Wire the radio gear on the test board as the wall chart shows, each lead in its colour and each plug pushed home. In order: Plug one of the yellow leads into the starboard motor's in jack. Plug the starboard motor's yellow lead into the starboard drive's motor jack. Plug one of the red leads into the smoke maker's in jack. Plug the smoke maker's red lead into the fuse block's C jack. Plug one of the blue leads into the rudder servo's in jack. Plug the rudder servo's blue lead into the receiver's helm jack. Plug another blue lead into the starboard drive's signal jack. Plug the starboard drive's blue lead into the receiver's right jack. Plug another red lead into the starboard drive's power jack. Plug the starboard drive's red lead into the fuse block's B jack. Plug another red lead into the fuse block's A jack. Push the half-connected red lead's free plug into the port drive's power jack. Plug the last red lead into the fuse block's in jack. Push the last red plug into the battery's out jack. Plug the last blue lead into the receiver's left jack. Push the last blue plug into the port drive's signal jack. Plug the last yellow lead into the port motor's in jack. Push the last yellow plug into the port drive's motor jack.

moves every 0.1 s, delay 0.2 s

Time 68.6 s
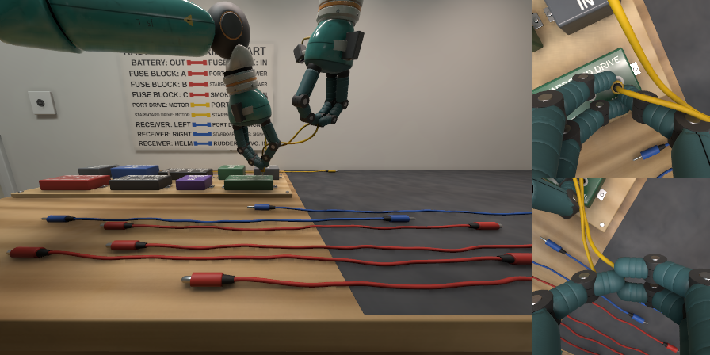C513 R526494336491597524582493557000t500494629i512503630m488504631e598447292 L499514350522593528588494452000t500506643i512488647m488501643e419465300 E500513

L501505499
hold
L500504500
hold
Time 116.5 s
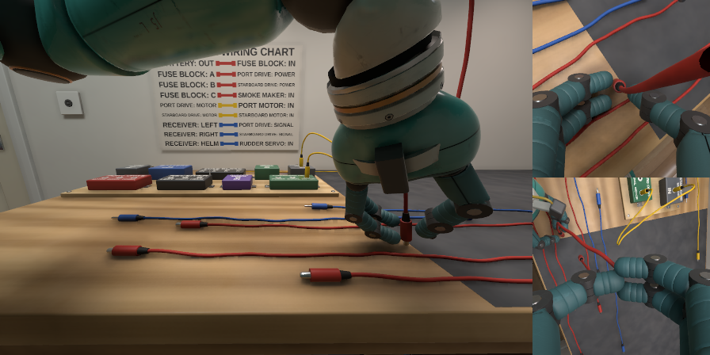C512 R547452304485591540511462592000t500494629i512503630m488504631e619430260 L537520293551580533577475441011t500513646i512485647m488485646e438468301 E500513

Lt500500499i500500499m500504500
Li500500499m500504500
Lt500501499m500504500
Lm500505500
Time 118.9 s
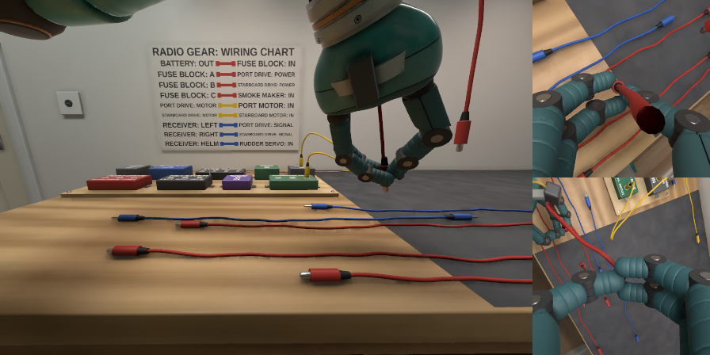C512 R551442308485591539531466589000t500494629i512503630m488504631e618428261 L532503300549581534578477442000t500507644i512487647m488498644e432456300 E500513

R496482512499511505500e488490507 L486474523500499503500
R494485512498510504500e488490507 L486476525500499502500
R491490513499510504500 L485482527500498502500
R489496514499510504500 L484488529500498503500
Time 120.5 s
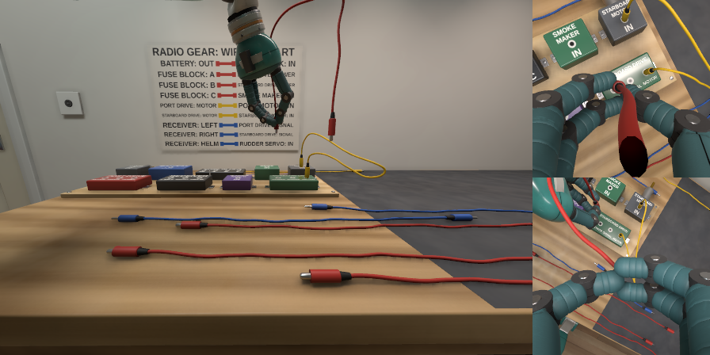C512 R528440330485591540583490555000t500494629i512503630m488504631e595422279 L502486351533588535586488450000t500508645i512488646m488498644e419449296 E500513

R481531498499510505500 L489521521500498502500
R484535499498510505500 L492528516500499502500
R488537502498510505500 L493534513
R491534505499509505500 L494532511
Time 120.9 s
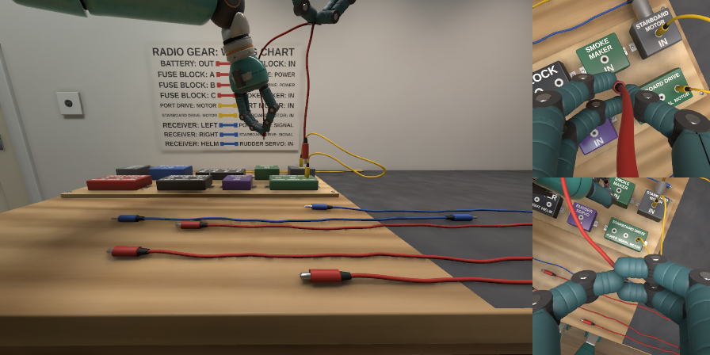C512 R517452331485590540592498540000t500494629i512503630m488504631e591424283 L495491364528589535587492452000t500508645i512488646m488498644e421451297 E500513

R495521503499506503500 L497521506
hold
R500500499
R500500500
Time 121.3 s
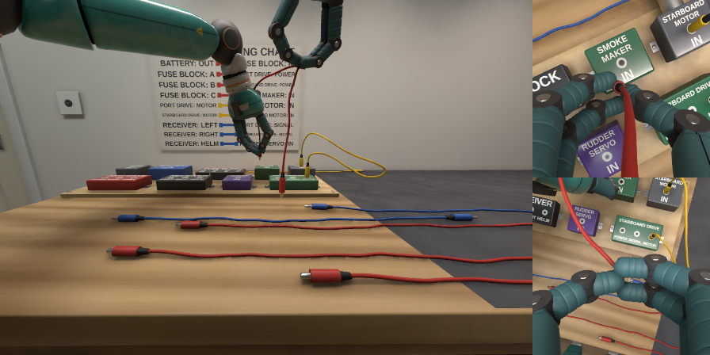C512 R513466332485591540596504528000t500494629i512503630m488504631e590430286 L492504368527590535588493452000t500508645i512488646m488498644e421458298 E500513

hold
hold
hold
hold
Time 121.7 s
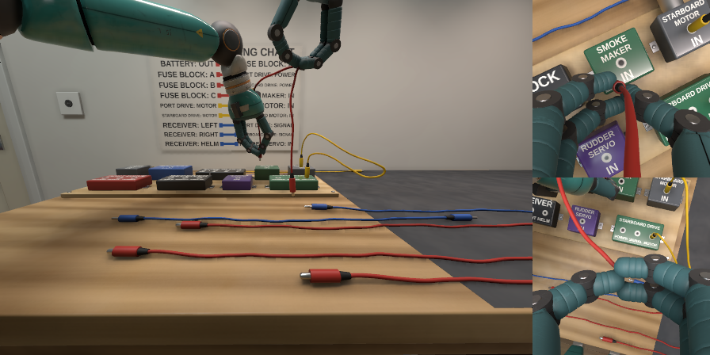C512 R513466332484591540596504527000t500494629i512503630m488504631e590430286 L492504368527590535588493452000t500508645i512488646m488498644e421458298 E500513

hold
hold
hold
hold
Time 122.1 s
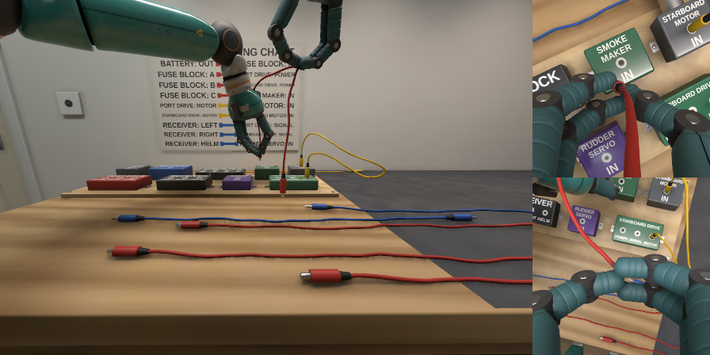C512 R513466332484591540596504528000t500494629i512503630m488504631e590430286 L492504368527590536588493452000t500508645i512488646m488498644e421458298 E500513

hold
hold
hold
hold
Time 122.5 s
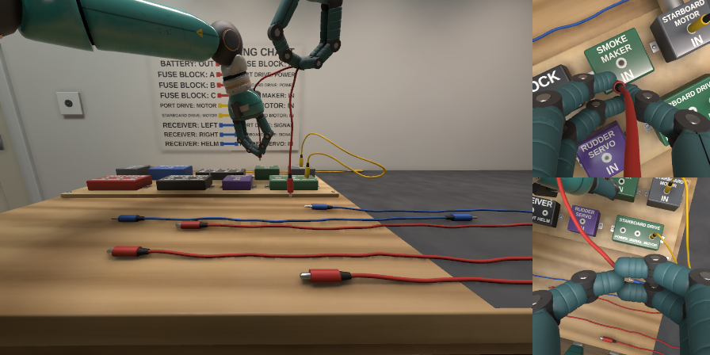C512 R513466332484591540596504528000t500494629i512503630m488504631e590430286 L492504368527590536588493452000t500508645i512488646m488498644e421458298 E500513

hold
hold
hold
hold
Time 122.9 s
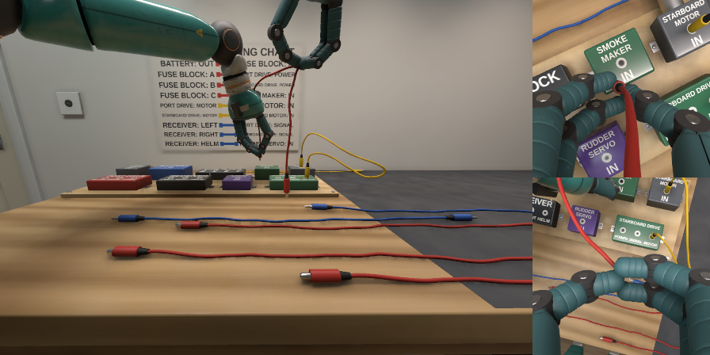C512 R513466332484591540596504528000t500494629i512503630m488504631e590430286 L492504368527590536588493452000t500508645i512488646m488498644e421458298 E500513

hold
L505502506497500499500
L510504512495500499500
L511505512495500499500
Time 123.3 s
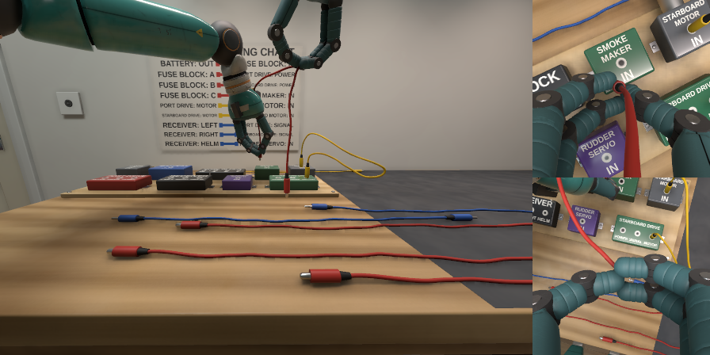C512 R513466332484591540596504528000t500494629i512503630m488504631e590430286 L492504368527590536588493452000t500508645i512488646m488498644e421458298 E500513

L508504509496500498500
L504504506
L502505503
L501506501
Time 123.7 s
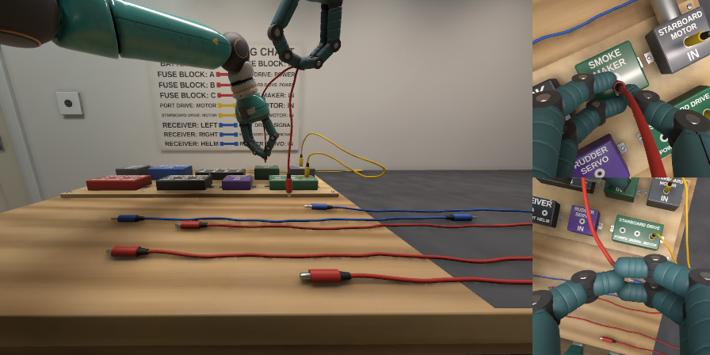C512 R513466332485591540596504528000t500494629i512503630m488504631e590430286 L496506373529591529587487453000t500508645i512488646m488498644e430459300 E500513

L500505501
L500505500
L500504500
L500502500
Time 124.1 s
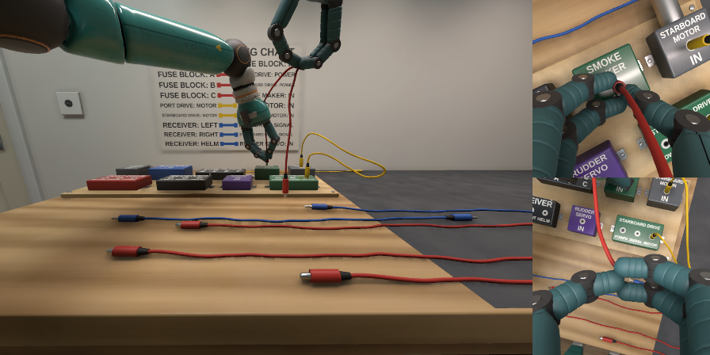C512 R513466332484591540596504528000t500494629i512503630m488504631e590430286 L497508374529591529587487453000t500508645i512488646m488498644e432460300 E500513

hold
L500501500
hold
hold
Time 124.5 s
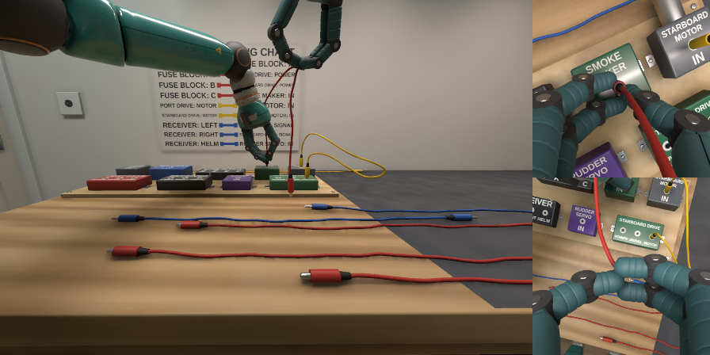C512 R513466332484591540596504528000t500494629i512503630m488504631e590430286 L497509374529591529587487453000t500508645i512488646m488498644e432461300 E500513

hold
hold
hold
hold
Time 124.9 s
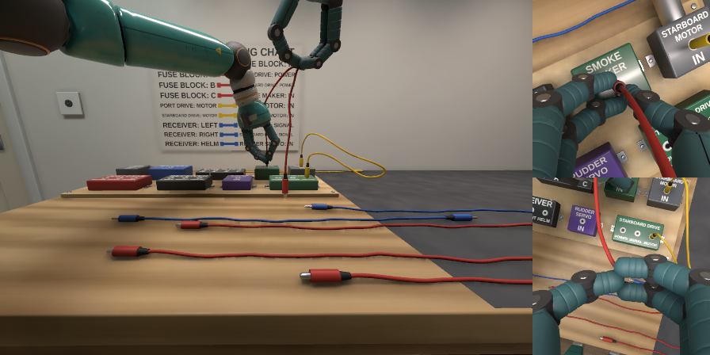C512 R513466332484591540596504528000t500494629i512503630m488504631e590430286 L497509374529591529587487453000t500508645i512488646m488498644e432461300 E500513

hold
hold
hold
Lt500486494i500515494m500507497
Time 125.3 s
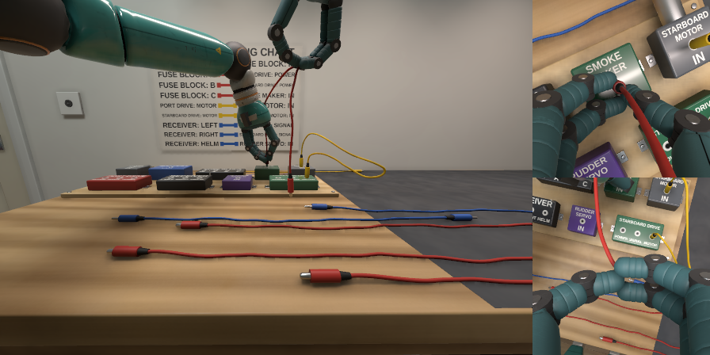C512 R513466332484591540596504528000t500494629i512503630m488504631e590430286 L497509374529591529587487453000t500508645i512488646m488498644e432461300 E500513

L501501500t500479488i500521490m500513493
Lt500479488i500522489
L501503500t500479488i500523489
L500506500m500511494
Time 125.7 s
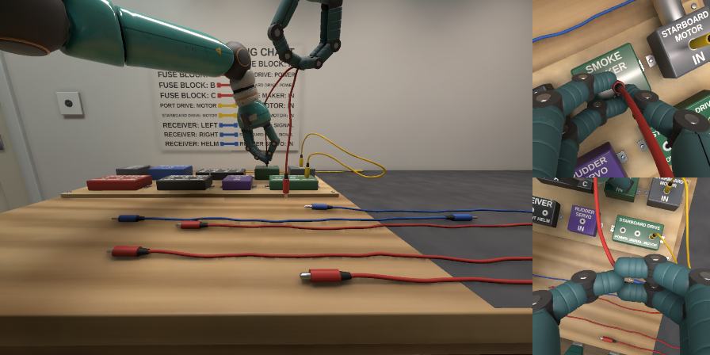C512 R513466332484591540596504528000t500494629i512503630m488504631e590430286 L497509373529591529587487453000t500507644i512488646m488500643e432461300 E500513

L500509500
L500510500t500480489
L500510500
hold
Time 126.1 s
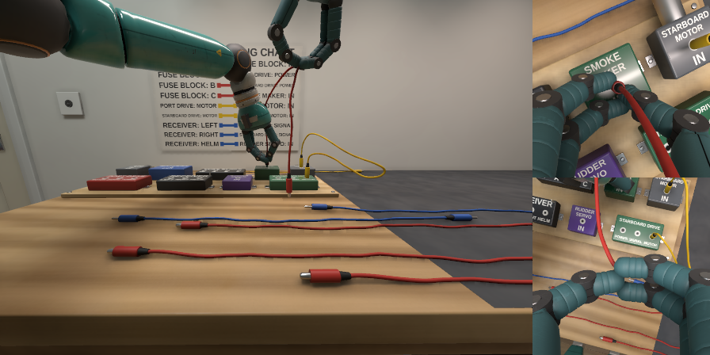C512 R513466332484591540596504528000t500494629i512503630m488504631e590430286 L497510374529591529587487453000t500506644i512488646m488501643e432462300 E500513

hold
hold
hold
hold
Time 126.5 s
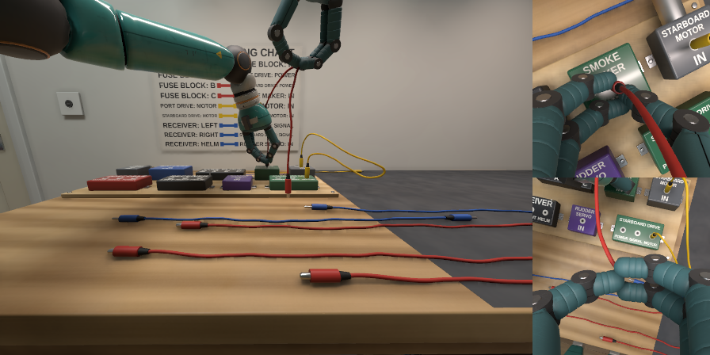C512 R513466332484591540596504528000t500494629i512503630m488504631e590430287 L497510374529591530587487453000t500506644i512488646m488501643e431462300 E500513

hold
hold
hold
hold
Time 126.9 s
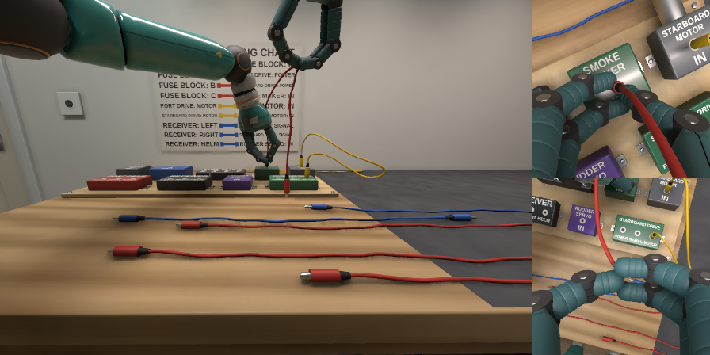C512 R513466332484591540596504528000t500494629i512503630m488504631e590430287 L497510374529591530587487453000t500506644i512488646m488501643e431462300 E500513

hold
hold
hold
L498508501
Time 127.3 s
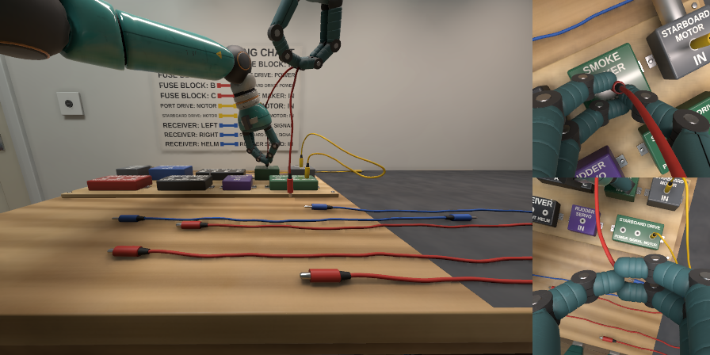C512 R513466332484591540596504528000t500494629i512503630m488504631e590430287 L497510374529591530587487453000t500506644i512488646m488501643e431462300 E500513

L497509501
L497509501
L497509501
hold
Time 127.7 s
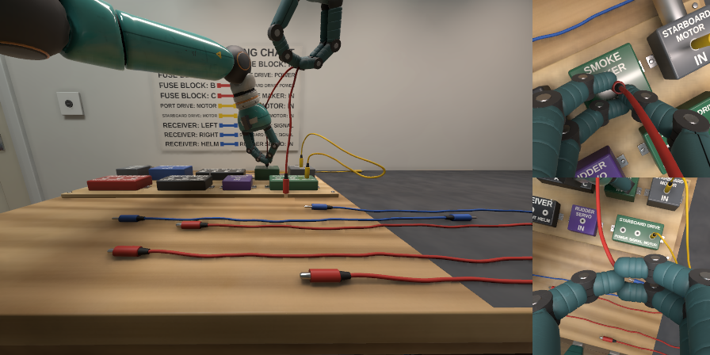C512 R513466332484590540596504528000t500494629i512503630m488504631e590430286 L497510374530591530587487453000t500506644i512488646m488501643e431462300 E500513

hold
hold
L499509501
L500509500
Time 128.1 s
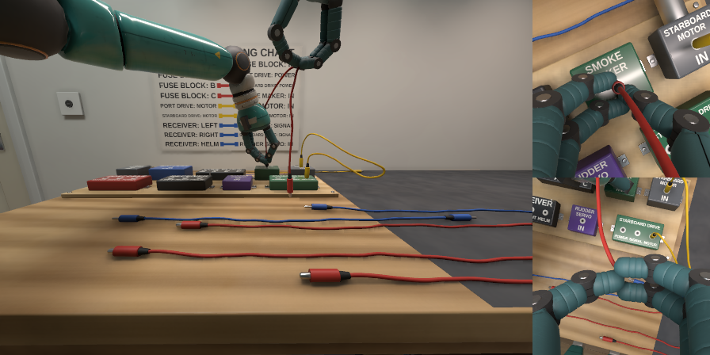C512 R513466332484590540596504528000t500494629i512503630m488504631e590430287 L497510374530591530587487453000t500506644i512488646m488501643e431462300 E500513

hold
L500509500
hold
hold
